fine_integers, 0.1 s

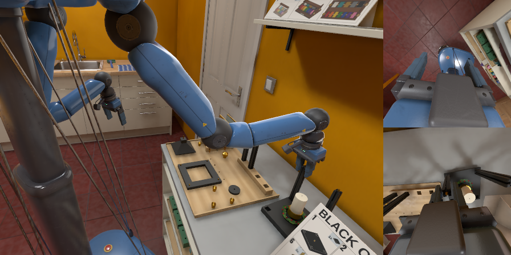R 500 -628 180, 18 -10 -98, -48 -88 0, 29. L 302 239 157, 20 2 -98, 10 -99 0, 94. Base. Camera -258 -640 671, 72 51 -48, 60 -79 6
50037,-62819,17957,29802,-7535,3107,2864,30238,23879,15713,-31081,-1564,-3238,9400,0,0,0

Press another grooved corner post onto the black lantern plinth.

50082,-62733,18623,29802,-7532,3098,2864,30252,23900,15702,-31082,-1564,-3240,9400,18,15,4
